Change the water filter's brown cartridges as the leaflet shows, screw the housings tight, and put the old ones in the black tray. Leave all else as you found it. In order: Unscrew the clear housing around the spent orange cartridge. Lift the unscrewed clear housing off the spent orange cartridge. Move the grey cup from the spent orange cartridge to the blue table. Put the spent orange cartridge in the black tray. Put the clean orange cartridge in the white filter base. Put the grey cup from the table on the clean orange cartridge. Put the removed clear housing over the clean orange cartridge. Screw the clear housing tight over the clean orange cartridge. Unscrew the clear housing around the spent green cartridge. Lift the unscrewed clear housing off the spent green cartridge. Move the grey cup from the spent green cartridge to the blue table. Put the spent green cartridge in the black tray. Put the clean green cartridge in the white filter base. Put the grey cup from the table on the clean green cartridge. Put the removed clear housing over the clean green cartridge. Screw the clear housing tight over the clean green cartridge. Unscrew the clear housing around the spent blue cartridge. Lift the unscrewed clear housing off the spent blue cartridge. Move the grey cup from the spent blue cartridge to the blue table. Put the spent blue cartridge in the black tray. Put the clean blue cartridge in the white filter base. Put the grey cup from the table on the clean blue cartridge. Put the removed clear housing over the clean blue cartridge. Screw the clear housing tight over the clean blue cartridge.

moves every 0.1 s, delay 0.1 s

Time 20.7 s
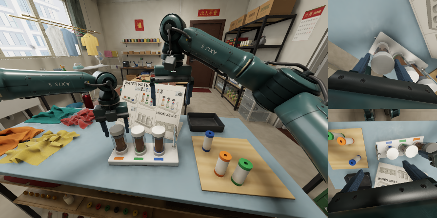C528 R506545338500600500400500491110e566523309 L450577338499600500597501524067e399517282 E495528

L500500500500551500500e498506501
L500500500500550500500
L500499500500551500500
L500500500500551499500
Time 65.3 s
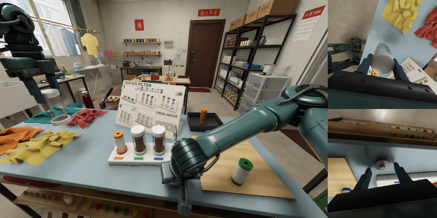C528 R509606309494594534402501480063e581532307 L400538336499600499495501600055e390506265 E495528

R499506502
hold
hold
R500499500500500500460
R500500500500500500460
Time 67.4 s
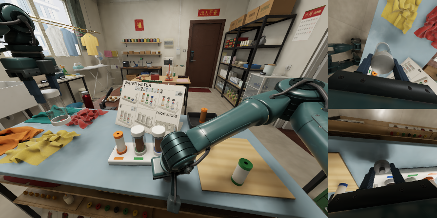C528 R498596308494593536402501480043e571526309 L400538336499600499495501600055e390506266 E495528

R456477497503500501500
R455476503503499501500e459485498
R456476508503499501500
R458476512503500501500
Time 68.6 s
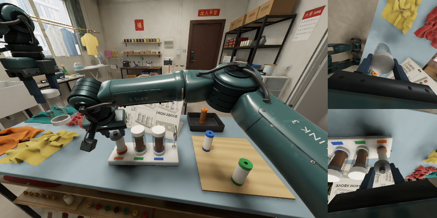C528 R453572332491588546402501480043e533520305 L400538336499600499495501600055e390506265 E495528

R496505517
R498504511501500501500
R499502506
hold
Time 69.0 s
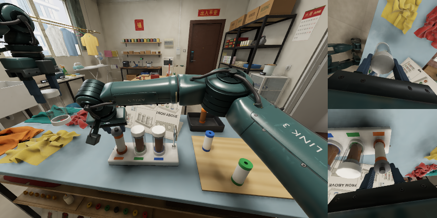C528 R451574338491587548402500480043e531522305 L400538336499600499495501600055e390506265 E495528

hold
hold
R501503500
R501505499
R501505499
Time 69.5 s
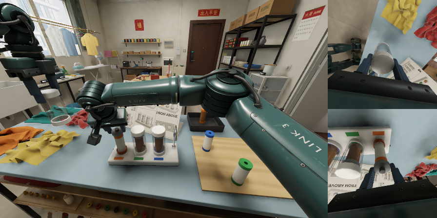C528 R451575338490587548402500480043e531523305 L400538336499600499495501600055e390506265 E495528

R500503500
R500502502
R499502503
R499502503496500499500
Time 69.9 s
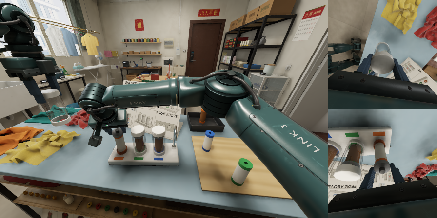C528 R451576339491587548402500480043e531523305 L400538336499600499495501600055e390506266 E495528

R500503501493500498500
R500503500492500498500
R500503499493500499500
R500502498495500500500
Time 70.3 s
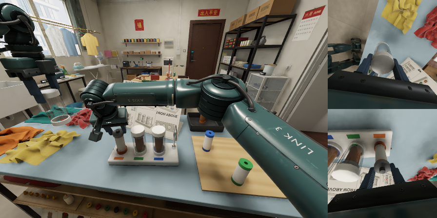C528 R451578339493592539402501480043e529525305 L400538336499600499495501600055e390506265 E495528

R500500499
hold
hold
R500502500499500499500
R500504500498500499520
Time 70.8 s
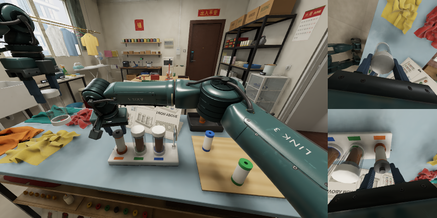C528 R451578339493593536402500480043e529526306 L400538336499600499495501600055e390506265 E495528

hold
R501501500499500500500
hold
hold
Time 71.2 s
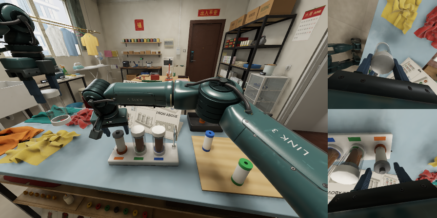C528 R451579339493594534402500480063e528527306 L400538336499600499495501600055e390506265 E495528

hold
R500491496
R501480492 L502500500
R503472489500502500500 L511499500
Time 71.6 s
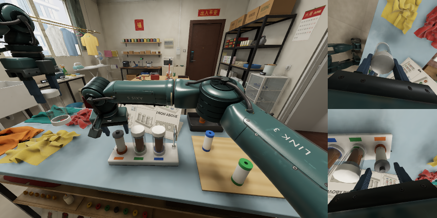C528 R451576338493594534402500480063e528526305 L400538336499600499495501600055e390506265 E495528

R504470489500503500500 L522499500e506493501
R511477490500503500500 L536499501
R520486490500503500500 L547498501
R532492488500504500500 L553498502
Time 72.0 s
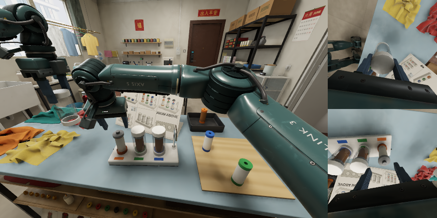C528 R455566333495594534401500484063e531520304 L412538336499600499495501600055e393504267 E495528

R542495484499505500500 L552499501
R547498482499506500500 L553500501
R549499481500506500500 L552501501
R548499482500505499500 L546507501e521494510
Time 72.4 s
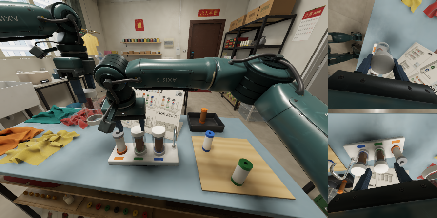C528 R474564326497594535400500492063e547516306 L435538337499600499495501600055e401501272 E495528

R548499482499505499500 L539514501e517497509
R548499481499506500500 L526520500500500499500e508502507
R548499481499506500500 L513522499e500505504
R547499481499506499500 L504518499e497505502
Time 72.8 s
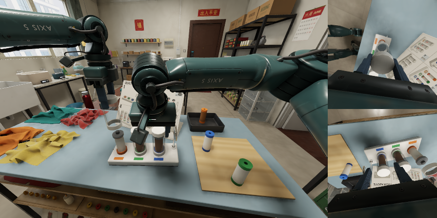C528 R495563318499594535400499500063e567514305 L450545337499600499495501600055e409499276 E495528

R548499481499506499500e543499485 L501514500e497504501
R547499483499505499500e542500483 L500507500
R543499484499505499500e539503483
R532500487499504500500e529504485
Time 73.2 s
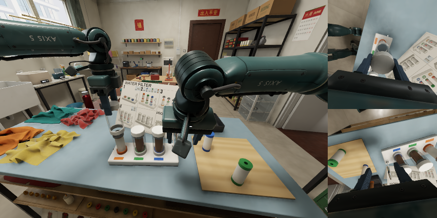C528 R515563310502594534400500508063e586514299 L451550337499600499495501600055e408501276 E495528

R522500491
R511500496500501499500
hold
R500500500
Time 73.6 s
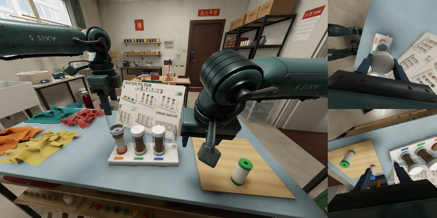C528 R523563307504594534401500511063e596516294 L450549337499600499495501600055e408501276 E495528

hold
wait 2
L500503500
L500506499
L500510499
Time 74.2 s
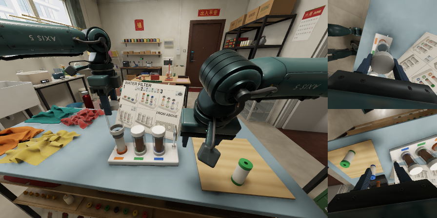C528 R523563307504594534401500511063e596515294 L451550337499600499495501600055e408501277 E495528

L500514499
L500521499
L500528500
L500531500
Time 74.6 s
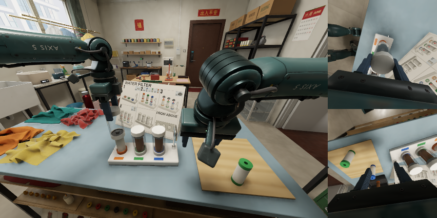C528 R523563307504594534401500511063e596515294 L450557337499600499495501600055e406503277 E495528

L500531499
L501525499
L500518499
L500512499
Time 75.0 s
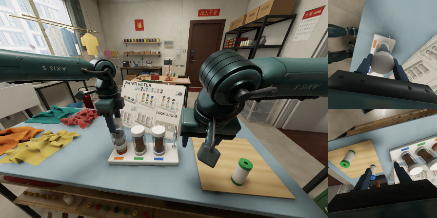C528 R523563307504594534401500511063e596515294 L451570337499600499495501600055e404507279 E495528

L500508500
L500504500
hold
hold
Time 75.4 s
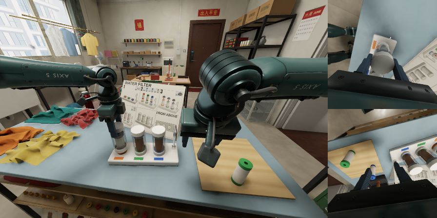C528 R523563307504594534401500511063e596515294 L450574337499600499495501600055e403509280 E495528

L500501501
hold
L500502501
L500503500
L500503500
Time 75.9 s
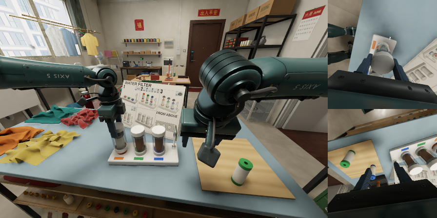C528 R523563307504594534401500511063e596515294 L450574337499600499495501600055e404509280 E495528

L500502500
hold
hold
hold
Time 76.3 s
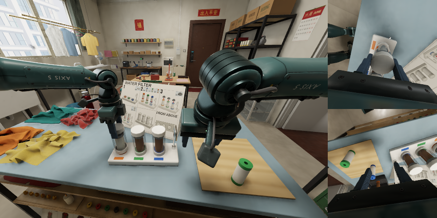C528 R523563307504594534401500511063e596515294 L450575338499600499495501600055e403509280 E495528

L500501500
L500502500500503500500
L500501500500513500500
L500501500500525500500
L500501500500537499500
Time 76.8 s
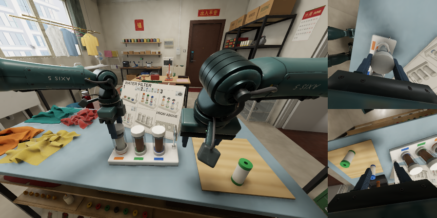C528 R523563307504594534401500511063e596515294 L450576338499600500503500600055e403510281 E495528

L500501500500547499500e495508502
L500501500500552499500
L500501500500553499500
L500501500500552499500
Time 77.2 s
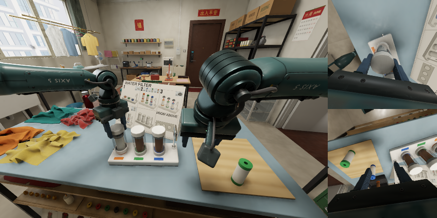C528 R523563307504594534401500511063e596515294 L450576337499600500565501576055e401513282 E495528

L500501500500552499500
L500501500500552499500e497507502
L500501500500552499500
L500501500500553499500
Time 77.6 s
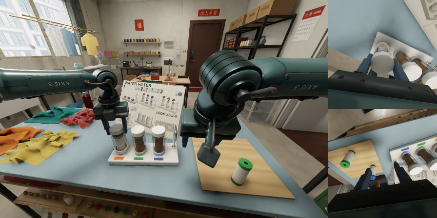C528 R523563307504594534401500511063e596515294 L450576337499600500600501508055e399517283 E495528

L500501500499552499500
L500501500499552499500
L500501500499553499500
L500501500499553499500e498506501
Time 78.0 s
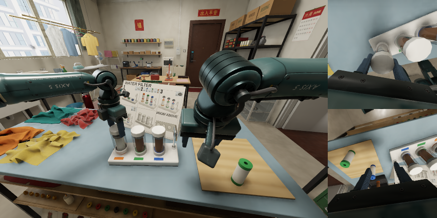C528 R523563307504594534401500511063e596515294 L450576337499600500575501434055e398522284 E495528

L500501500499553499500
L500501500499552500500
L500501500499553500500
L500501500499552500500
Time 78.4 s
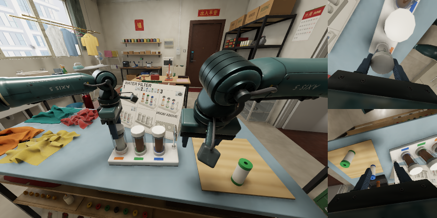C528 R523563307504594534401500511063e596515294 L450576337499600500505500400055e397524284 E495528

L500500500499552500500e500504501
L500500500499552500500
L500500500499552500500
L500500500500552500500
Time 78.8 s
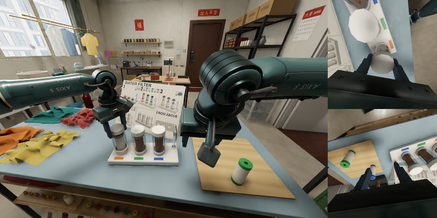C528 R523563307504594534401500511063e596515294 L450576337499600500432499427055e397527285 E495528

L500500500500551500500
L500500500500539500500e500502501
L500500500500525500500
R500500500 L500500500500513500500
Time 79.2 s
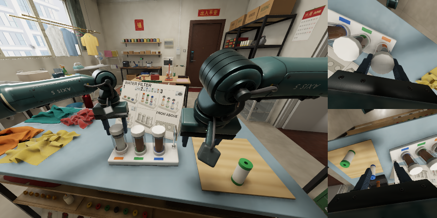C528 R523563307504594534401500511063e596515294 L450576337499600499401499488055e396529285 E495528

hold
L500500500500501500500
hold
hold
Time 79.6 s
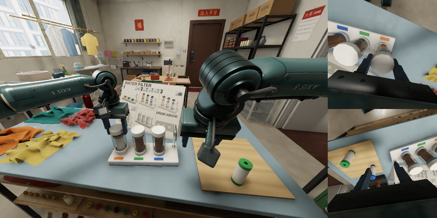C528 R523563307504594534401500511063e596515294 L450577337499600499400499500055e396530286 E495528

L500500500500500500515
L500500500500500500512
hold
hold
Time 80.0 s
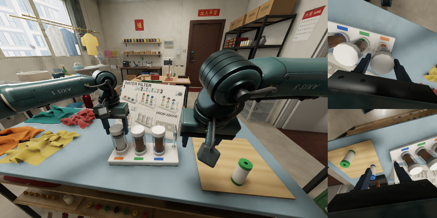C528 R523563307504594534401500511063e596515294 L450577337499600499400499500067e396530286 E495528

L500500500500497500500
L500501500500485500500
L500501500500470500500
L500500500500459500500
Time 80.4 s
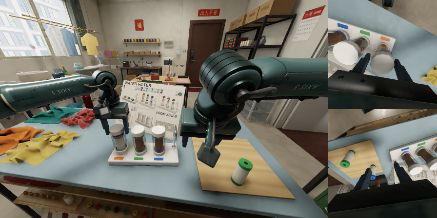C528 R523563307504594534401500511063e596515294 L450577337499600499400499491067e396530286 E495528

L500500500500452500500e501492498
L500500500499450500500
L500499500500449500500
L500500500500449500500
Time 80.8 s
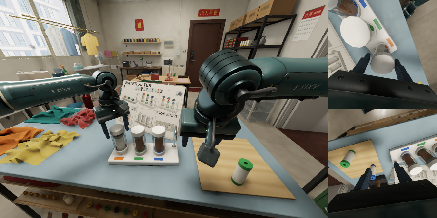C528 R523563307504594534401500511063e596515294 L450577338499600499429499429067e397527285 E495528

L500500499500449500500
L500500499500450500500e501492498
L500501500500449500500
L500500500500449500500
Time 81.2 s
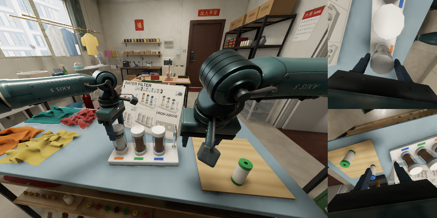C528 R523563307504594534401500511063e596515294 L450577337499600499500499400067e397525284 E495528

L500500500500449500500e502492498
L501500500500449500500
L500500500500450500500
L500500500500449500500
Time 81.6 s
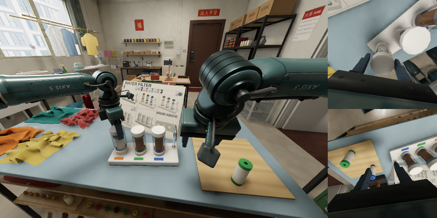C528 R523563307504594534401500511063e596515294 L450577337499600500570500428067e398522284 E495528

L500500500500449500500e503491498
L500500500499449500500
L500500500500449500500
L500500500500449500500
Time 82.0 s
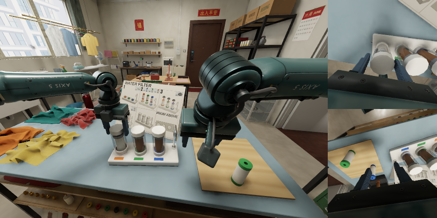C528 R523563307504594534401500511063e596515294 L450577337499600499600501498067e399519283 E495528

L500500499499450500500e504490497
L500500500500449500500
L500500500500449501500
L500500500499449501500
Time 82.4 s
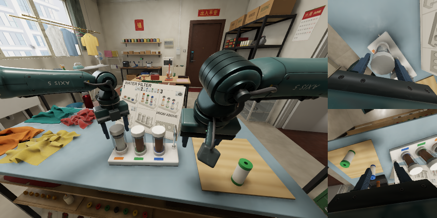C528 R523563307504594534401500511063e596515294 L450577337500600500572501569067e400515282 E495528

L500500500499451500500
L500500500500462500500e505491497
L500500500500475500500
L500499500500487500500
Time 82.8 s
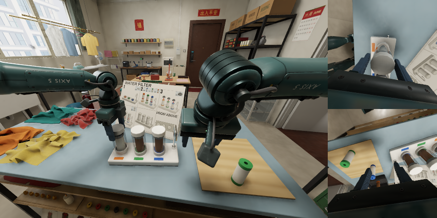C528 R523563307504594534401500511063e596515294 L450577337499600499512501599067e403511281 E495528

L500500500
hold
L500500500500500500460
L500500500500500500460
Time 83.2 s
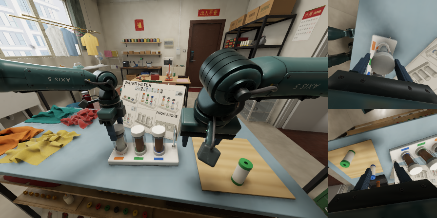C528 R523562307504594534401500511063e596515294 L450577337499600499500501600067e403510281 E495528

L500500500500500500460
L500500500500501500460
L500500499500501500490
L500500499500500500490
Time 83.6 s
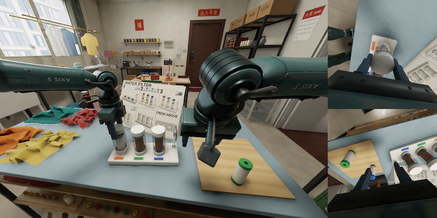C528 R523562307504594534401500511063e596515294 L450577337499600500500500600055e403510281 E495528

L500500499500500500490
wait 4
L500500499500512500500
L500500499500526500500
L500500499500538500500
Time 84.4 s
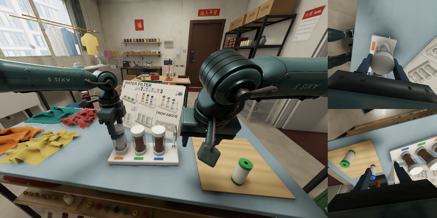C528 R523562307504594534401500511063e596515294 L450577337499600500507501600055e403510281 E495528

L500500499500548500500
L500500499500551500500
L500500500500552500500
L500500500500552500500e496507502
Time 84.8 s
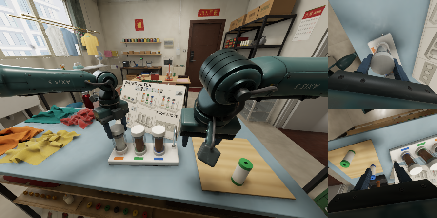C528 R523562307504594534401500511063e596515294 L450577337499600499567501574055e401515282 E495528

L500500500500552499500
L500500500500552499500
L500500500500552499500
L500500500500552499500e498506501
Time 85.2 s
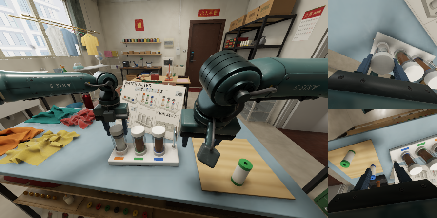C528 R523563307504594534401500511063e596515294 L450577337499600499600501504055e399519283 E495528

L500500500500552499500
L500500500500551499500
L501500500500551499500
L501499500500552499500
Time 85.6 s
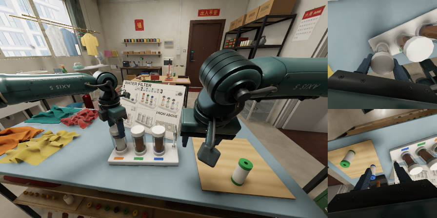C528 R523563307504594534401500511063e596515294 L450577337498600500574501432055e398522284 E495528

L501499500500552499500
L501499500499551499500e498504500
L501499500499552499500
L501499499499553499500
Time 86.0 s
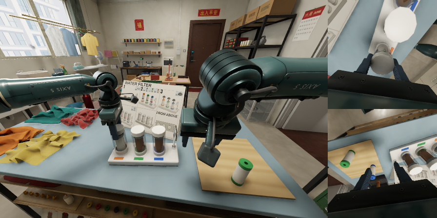C528 R523563307504594534401500511063e596515294 L450577337499600500504500400055e397525284 E495528

L500499499499552499500
L500499499499551499500
L501499499499552500500e500504501
L501499499499552500500
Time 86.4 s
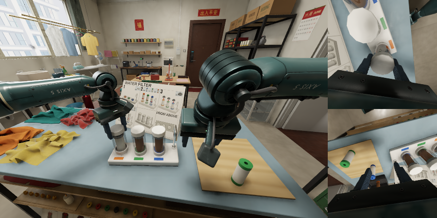C528 R523563307504594534401500511063e596515294 L450578337499600500432499427055e396528285 E495528

L500499499499549500500
L500499499499539500500
L500499499499526500500
L500499499499513500500
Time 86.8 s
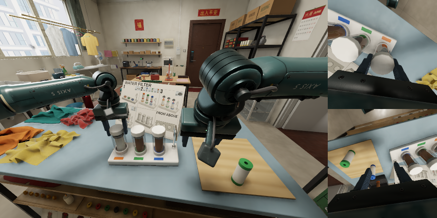C528 R523562307504594534401500511063e596515294 L450577337499600500401499489055e396530285 E495528

hold
hold
L500499499499500500515
L500499499499500500512
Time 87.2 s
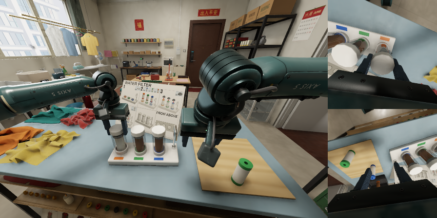C528 R523562307504594534401500511063e596515294 L450577337499600500400499500055e396530285 E495528

hold
hold
L500500501500497500500
L500500500500485500500
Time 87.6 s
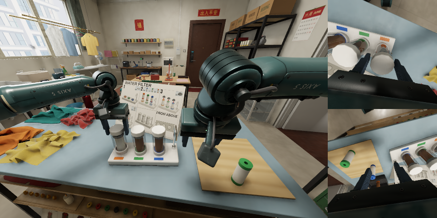C528 R523562307504594534401500511063e596515294 L450577337499600499400499500067e396530286 E495528

L500500500500471500500e501494499
L500500500500459500500
L500500500500452500500
L500501500500450500500
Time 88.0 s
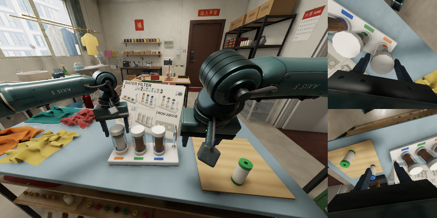C528 R523562307504594534401500511063e596515294 L450577337499600499408499461067e396529285 E495528

L500501500499449500500e502492499
L500500500499449500500
L500499500500450500500
L500500500500449500500
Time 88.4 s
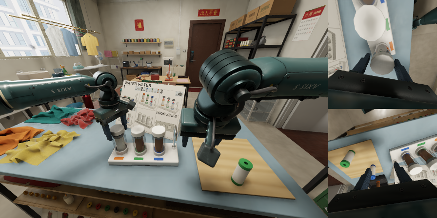C528 R523563307504594534401500511063e596515294 L450577337499600499461499408067e397526285 E495528

L500500500500448500500
L500500500500449500500
L500500500500449500500e502491498
L500500500500449500500
